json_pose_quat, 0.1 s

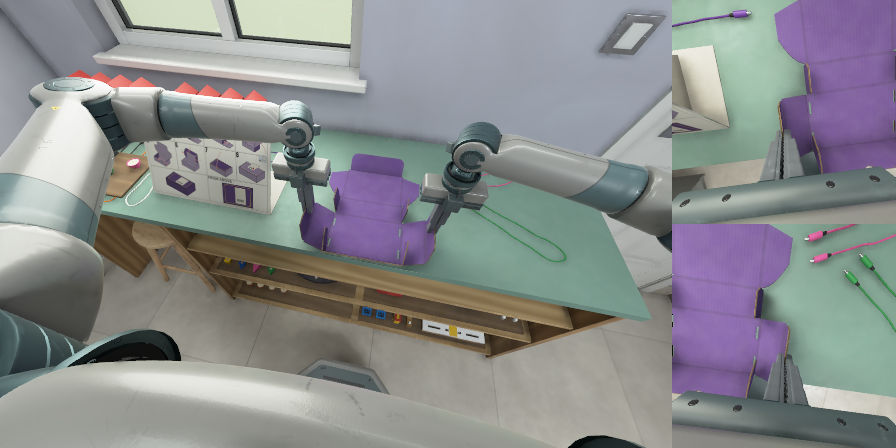R 554 -160 892, 0 0 -100, -1 -100 0, 2. L 555 183 892, 0 0 -100, -1 -100 0, 2. Base. Head 11 54. Camera 127 15 1450, 57 12 -82, 20 -98 0
{"right": {"position": [0.554, -0.160, 0.892], "rotation": [0.001, 1.000, -0.004, 0.001], "gripper": 0.002}, "left": {"position": [0.555, 0.183, 0.892], "rotation": [0.002, 1.000, -0.004, 0.001], "gripper": 0.002}, "base": [0.000, 0.000, 0.000], "head": [0.200, 0.950]}

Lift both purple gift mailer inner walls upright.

{"right": {"position": [0.554, -0.160, 0.891], "rotation": [0.002, 1.000, -0.004, 0.001], "gripper": 0.042}, "left": {"position": [0.555, 0.183, 0.891], "rotation": [0.002, 1.000, -0.004, 0.000], "gripper": 0.042}, "head": [0.199, 0.950]}
